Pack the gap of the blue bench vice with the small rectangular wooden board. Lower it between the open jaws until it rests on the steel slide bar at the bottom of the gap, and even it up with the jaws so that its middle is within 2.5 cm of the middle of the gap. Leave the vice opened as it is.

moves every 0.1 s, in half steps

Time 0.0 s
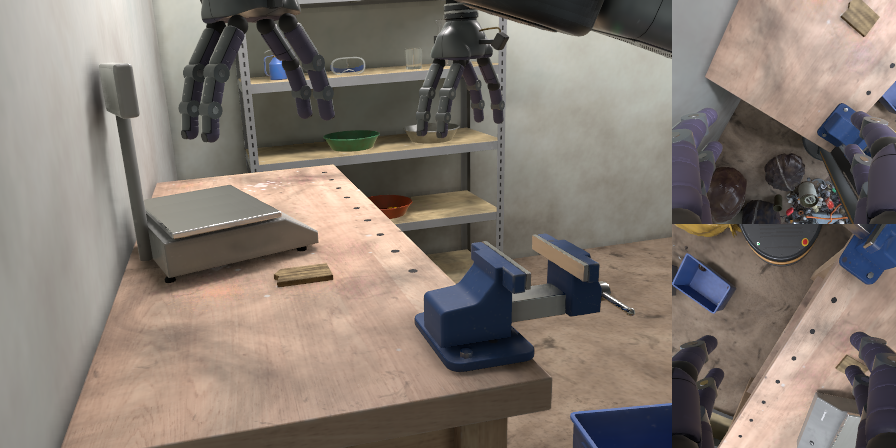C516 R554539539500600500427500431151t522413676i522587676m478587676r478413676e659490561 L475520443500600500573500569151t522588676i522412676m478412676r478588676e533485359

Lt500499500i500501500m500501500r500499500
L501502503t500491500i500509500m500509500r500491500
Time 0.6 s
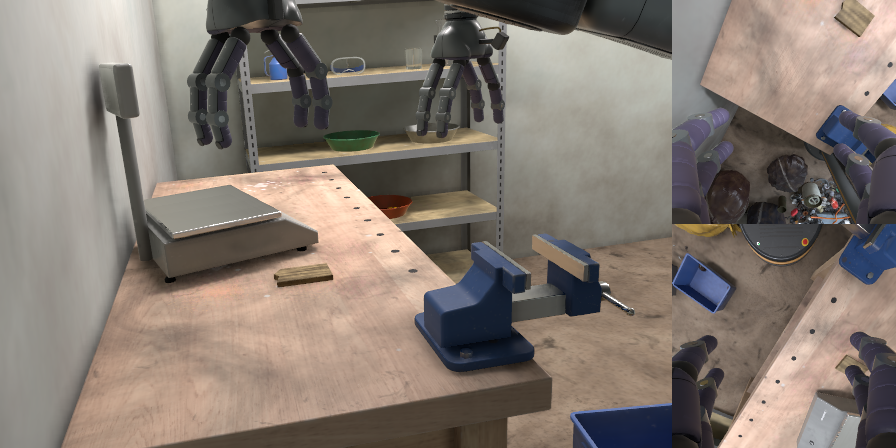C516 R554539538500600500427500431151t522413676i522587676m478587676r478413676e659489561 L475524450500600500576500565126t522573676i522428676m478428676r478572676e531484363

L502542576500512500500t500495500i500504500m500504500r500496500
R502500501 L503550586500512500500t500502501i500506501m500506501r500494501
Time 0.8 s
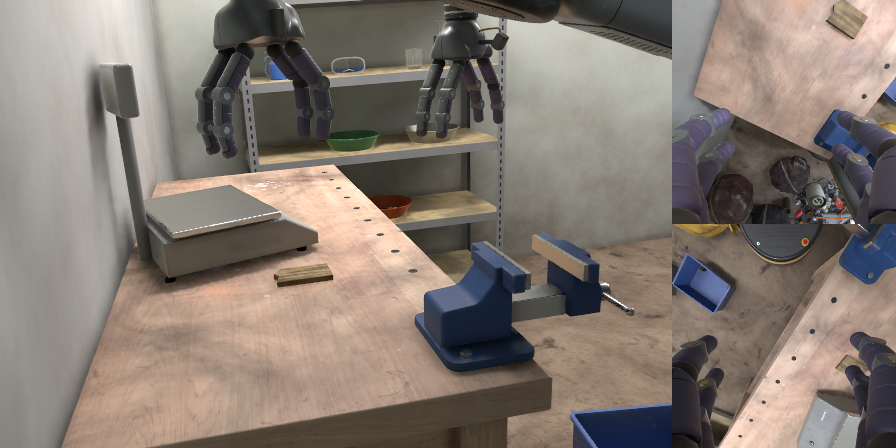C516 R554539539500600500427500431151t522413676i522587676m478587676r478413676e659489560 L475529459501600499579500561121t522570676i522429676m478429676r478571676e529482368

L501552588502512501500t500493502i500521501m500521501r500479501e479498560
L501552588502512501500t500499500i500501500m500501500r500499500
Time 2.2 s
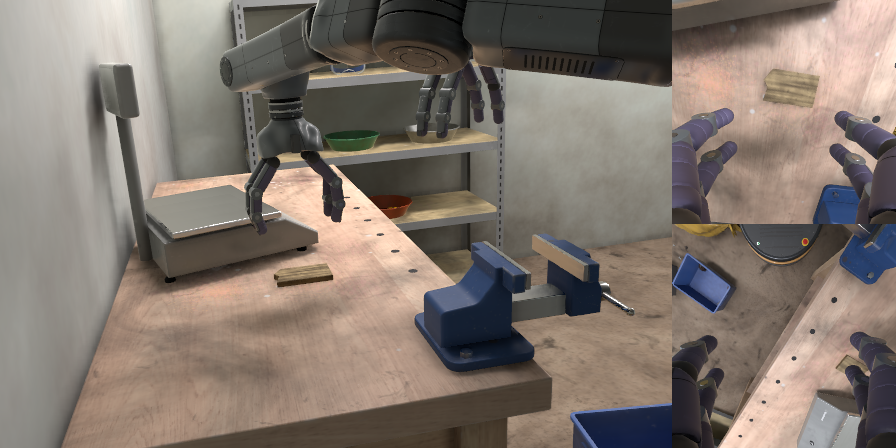C516 R554539539500600500427500431151t522413676i522587676m478587676r478413676e659490561 L476577521501600499595499531117t522568676i522432676m478432676r478568676e524494427

L499582555502514501500
L498576542502514501500
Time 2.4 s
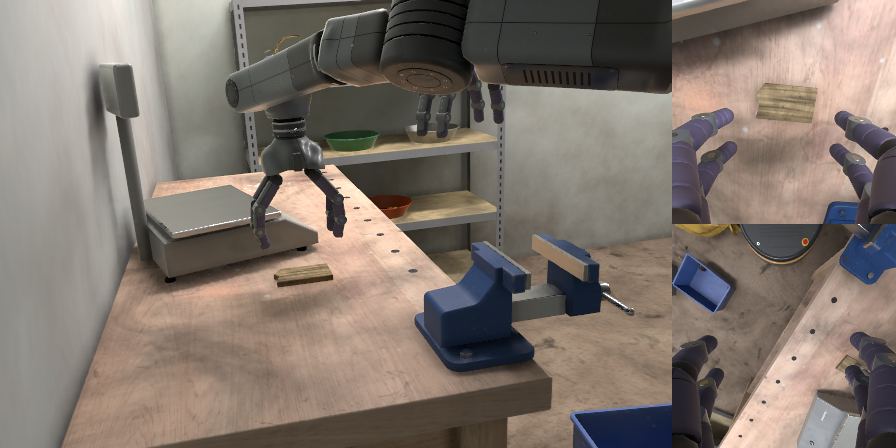C516 R554539539500600500427500431151t522413676i522587676m478587676r478413676e659490561 L476586527501600499597499526118t522568676i522432676m478432676r478568676e526500435

L499566526501512503500
L498548513502508504500
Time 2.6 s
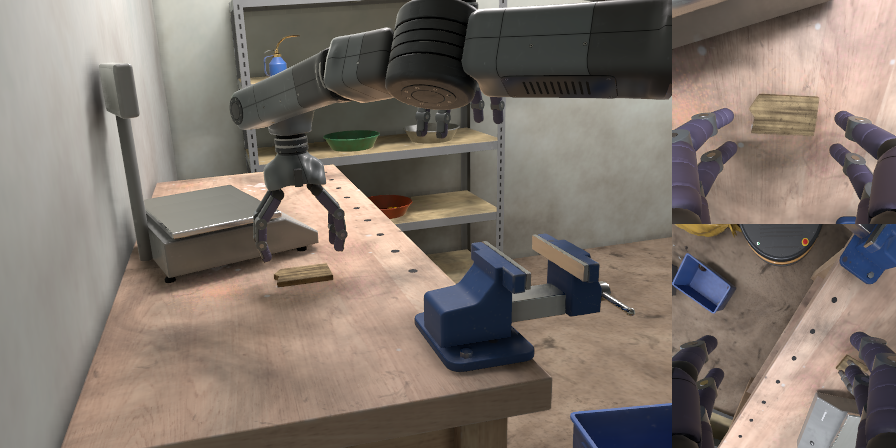C516 R554540539500600500427500431151t522413676i522587676m478587676r478413676e659490561 L476593529501600499598500522118t522568676i522432676m478432676r478568676e528505439

L499528504502506501500
L498512499
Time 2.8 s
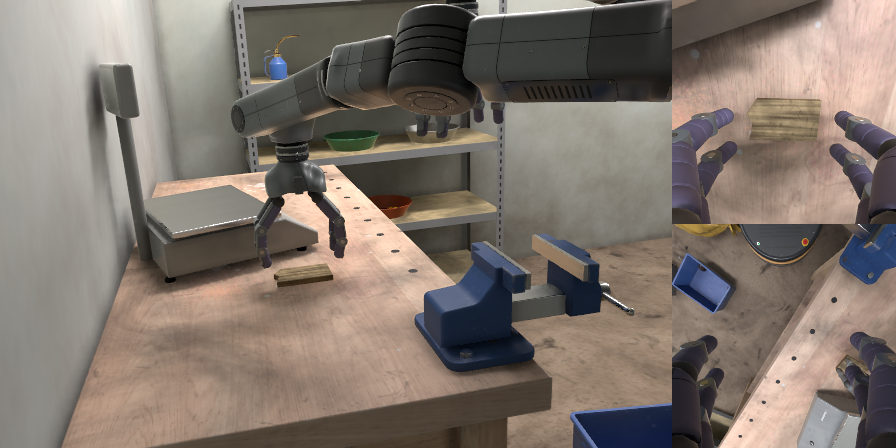C516 R554539539500600500427500431151t522413676i522587676m478587676r478413676e659490561 L476595530501600499598499520118t522568676i522432676m478432676r478568676e528507440

hold
hold
hold
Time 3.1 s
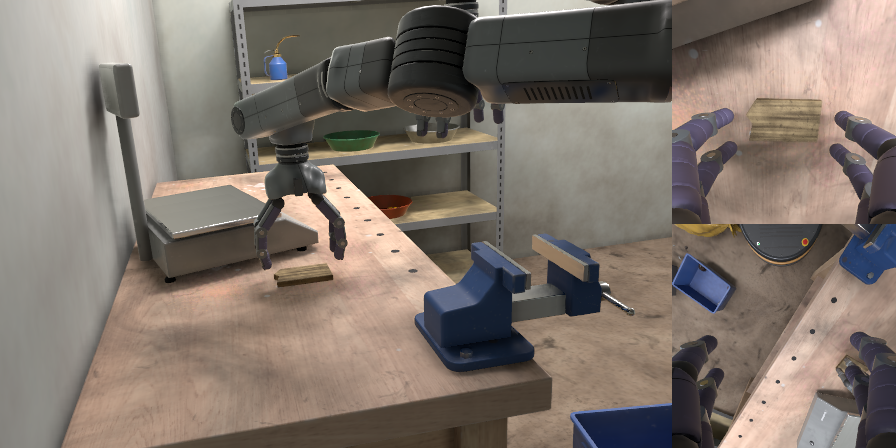C516 R554539539500600500427500431151t522413676i522587676m478587676r478413676e659490561 L476596530500600500598500520118t522568676i522432676m478432676r478568676e528508440

L500500500
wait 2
L502506501
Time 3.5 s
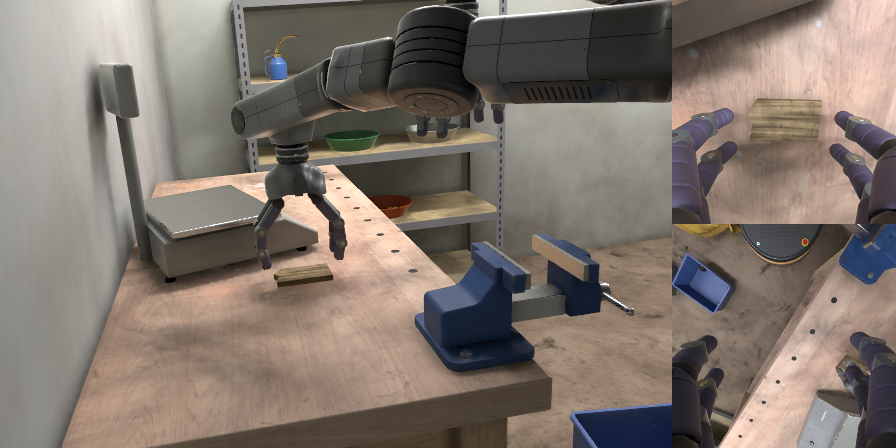C516 R554539539500600500427500431151t522413676i522587676m478587676r478413676e659490561 L476596530500600500598500520118t522568676i522432676m478432676r478568676e528508440

L502514501
L502524501
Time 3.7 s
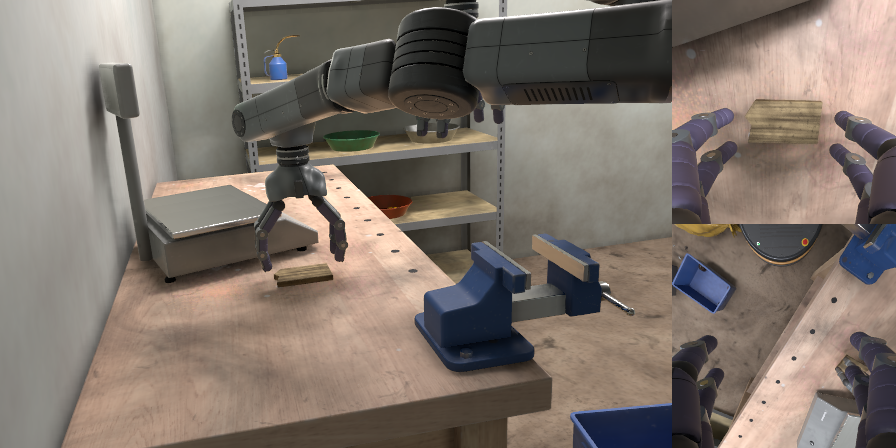C516 R554539539500600500427500431151t522413676i522587676m478587676r478413676e659490561 L476597530500600500598500520118t522568676i522432676m478432676r478568676e529508441

L501532503
L502534501
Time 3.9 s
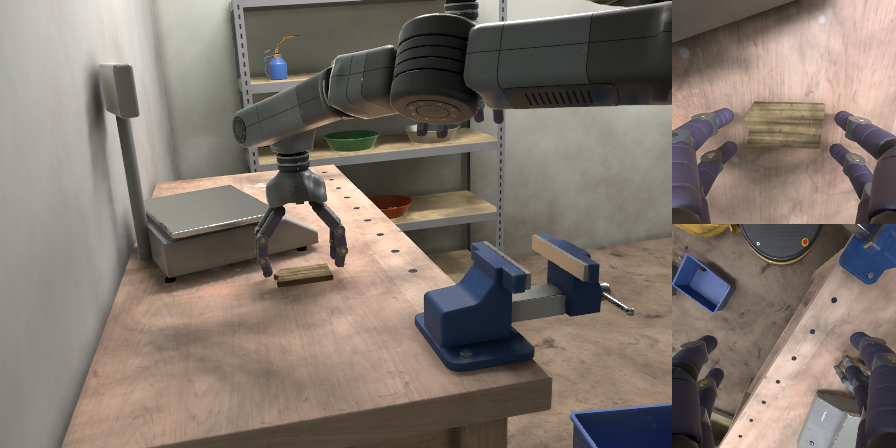C516 R554539539500600500427500431151t522413676i522587676m478587676r478413676e659490561 L476601530500600500598500520118t522568676i522432676m478432676r478568676e529511442

L502528501t500493500i500504500m500504500r500496500
L500518500
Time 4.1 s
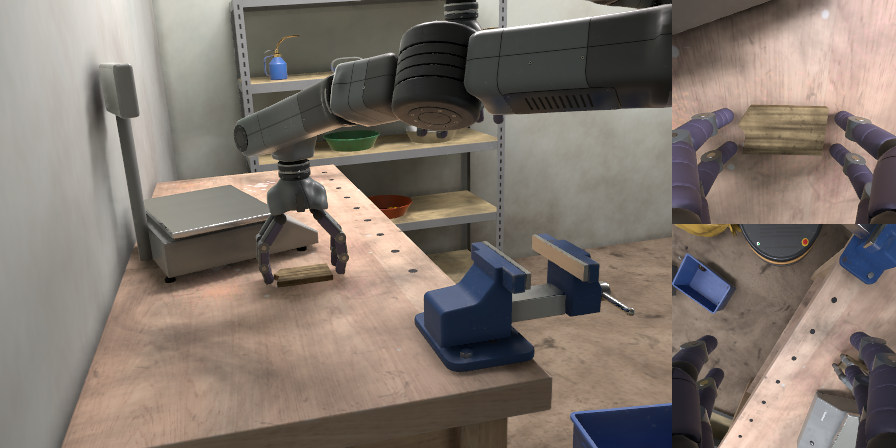C516 R554540539500600500427500431151t522413676i522587676m478587676r478413676e659490561 L476604530501600500598500520116t522567676i522432676m478432676r478568676e530512442

L500510500i500504500m500504500r500496500
Lt500499500i500505500m500504500r500496500
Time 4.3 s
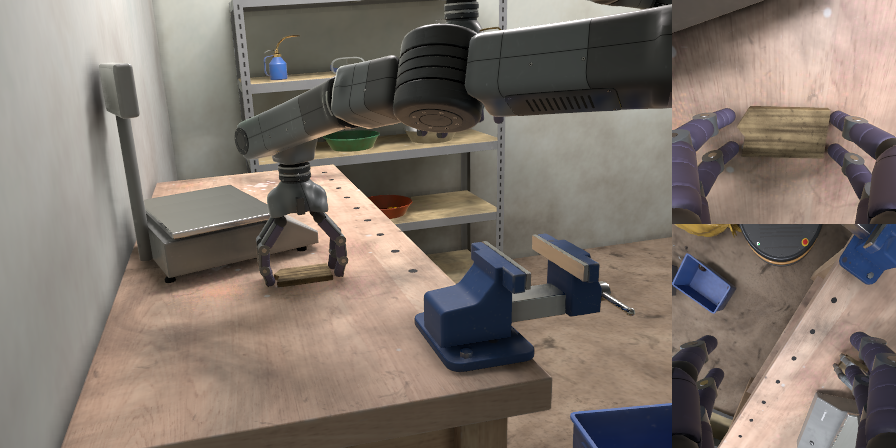C516 R554539538500600500427500431151t522413676i522587676m478587676r478413676e659490561 L476605530500600500598500520109t522562676i522434676m478434676r478566676e530513443

Lm500505500r500495500
Li500505500
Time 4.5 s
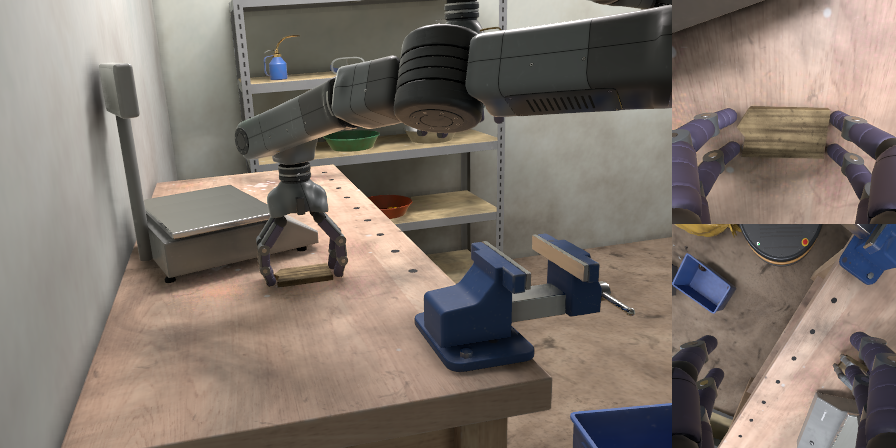C516 R554539538500600500427500431151t522413676i522587676m478587676r478413676e659490561 L476605530500600500598500520107t522562676i522436676m478436676r478565676e530513443

Lt500498500i500505500m500505500r500495500
Li500506500m500505500r500494500
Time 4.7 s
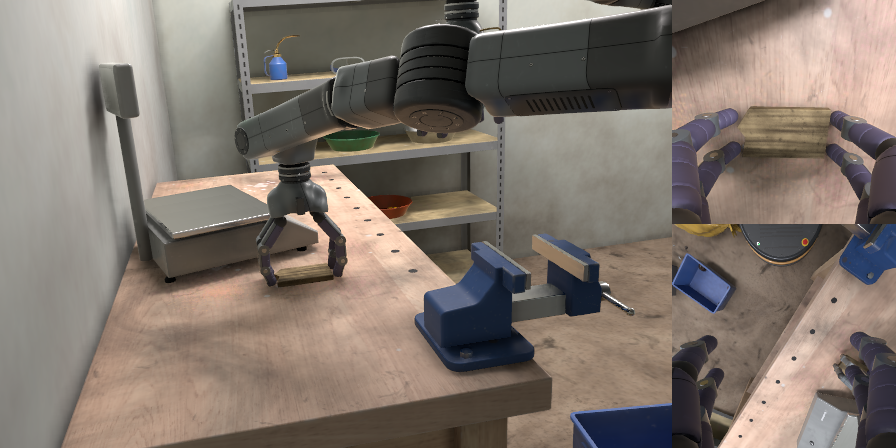C516 R554539539500600500427500431151t522413676i522587676m478587676r478413676e659490561 L476605530500600500598500520105t522562676i522437676m478437676r478563676e530513443

Li500506500m500506500
Lt500503500i500506501m500501501r500494501
Li500506501r500499501
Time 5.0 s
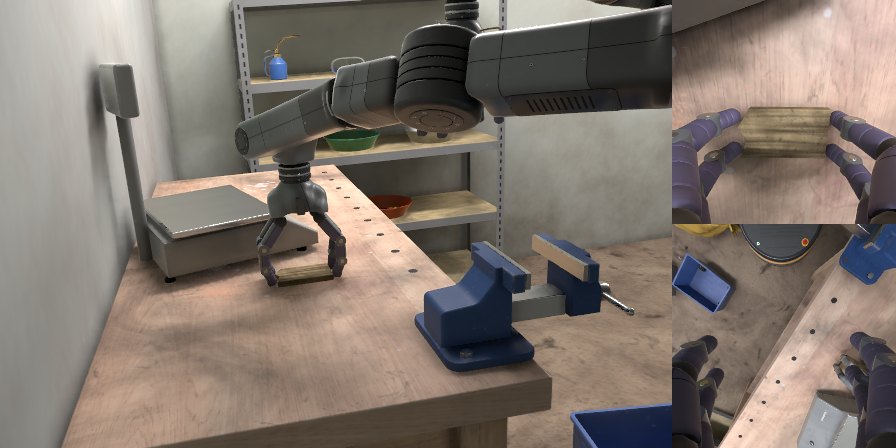C516 R554539539500600500427500431151t522413676i522587676m478587676r478413676e659490561 L476605530500600500598500520103t522562676i522440675m478437676r478562675e530513443

Lt500502500i500506501
Li500505500m500500499
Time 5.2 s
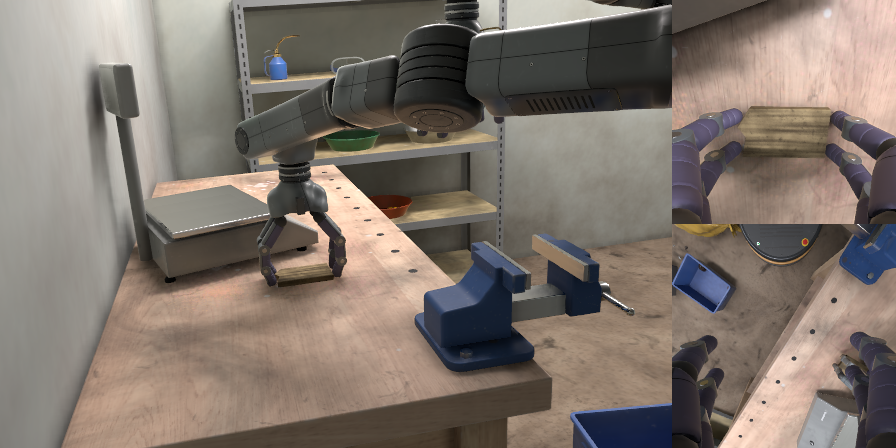C516 R554539538500600500427500431151t522413676i522587676m478587676r478413676e659490561 L476605530500600500598500520103t522564676i522442676m478437676r478562676e530513443

Li500505500m500499500r500499500
Lr500500499
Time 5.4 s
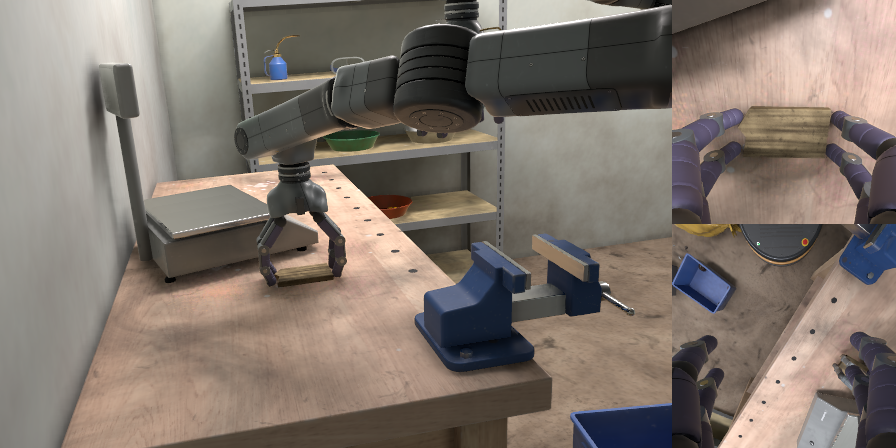C516 R554539539500600500427500431151t522413676i522587676m478587676r478413676e659490561 L476605530500600500598500520102t522564676i522443676m478436676r478562676e530513443

Lt500496500i500503500m500504500r500497500
Lt500493500i500508500m500510500r500491500
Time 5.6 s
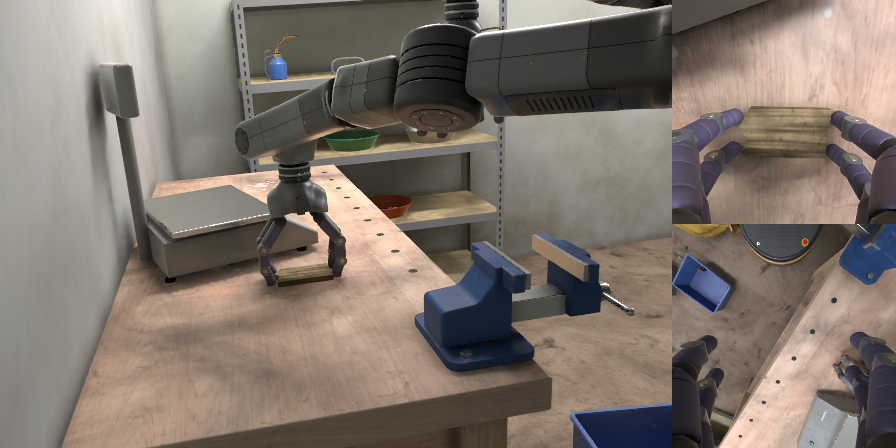C516 R554539538500600500427500431151t522413676i522587676m478587676r478413676e659490561 L476605530500600500598500520100t522562676i522443676m478437676r478562675e530513442

Lt500493500i500509500r500491501
Lt500494500i500510500m500509501r500490501
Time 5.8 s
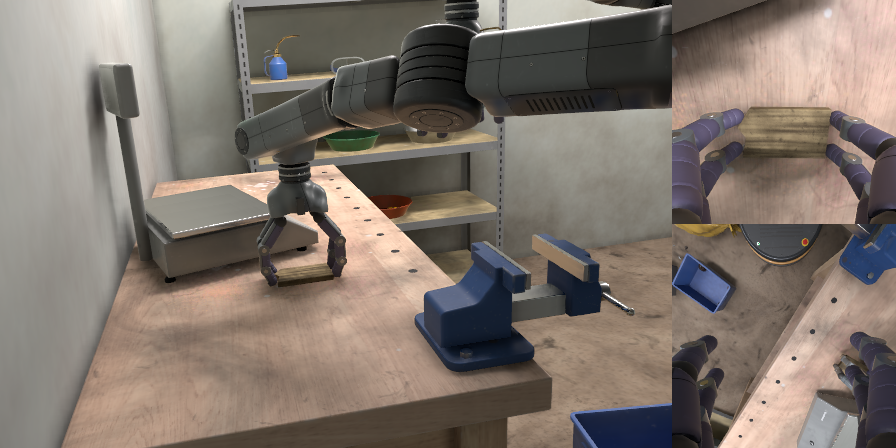C516 R554539539500600500427500431151t522413676i522587676m478587676r478413676e659490561 L476605530500600500598500520098t522561676i522444676m478438676r478562675e530513442

L503504499
L501502498i500509500
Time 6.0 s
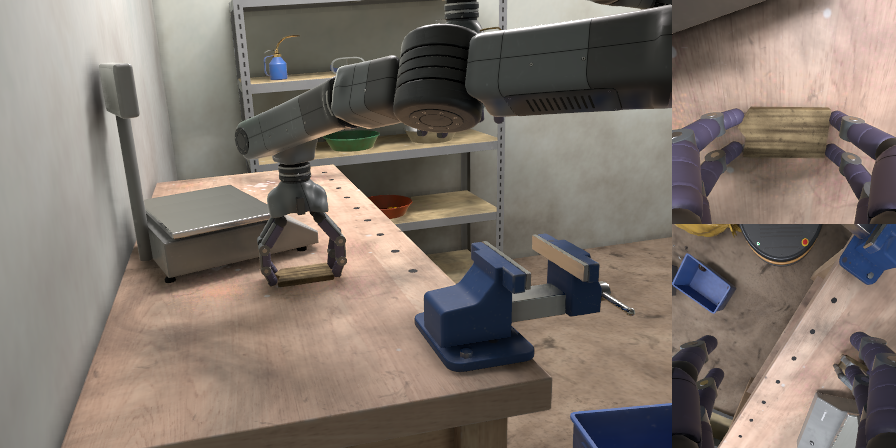C516 R554539539500600500427500431151t522413676i522587676m478587676r478413676e659490561 L476605530500600500598500520097t522561676i522444676m478438676r478561676e530513442

L501500498
hold
